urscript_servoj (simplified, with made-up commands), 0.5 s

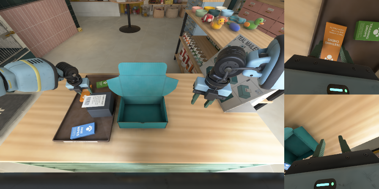R joints 141 50 -121 114 -82 73 -102, 468 -256 153, 0 0 -100, -33 -94 0, 44. L joints 118 39 -120 67 -86 53 -142, 646 362 19, 21 4 -98, 15 -99 0, 54. Torso joints 391. Base. Head 0 50. Camera 196 -1 539, 64 0 -77, 0 -100 0
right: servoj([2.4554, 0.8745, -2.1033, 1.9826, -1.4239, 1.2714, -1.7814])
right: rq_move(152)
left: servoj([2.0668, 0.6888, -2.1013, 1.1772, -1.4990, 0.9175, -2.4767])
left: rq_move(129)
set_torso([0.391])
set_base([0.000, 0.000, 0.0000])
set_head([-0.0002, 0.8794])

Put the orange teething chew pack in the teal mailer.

right: servoj([2.4561, 0.8758, -2.1033, 1.9840, -1.4242, 1.2715, -1.7812])
left: servoj([2.1760, 0.7396, -2.0845, 1.2695, -1.5015, 1.0200, -2.4567])
left: rq_move(154)
set_base([0.000, 0.000, 0.0004])
set_head([0.0017, 0.8785])
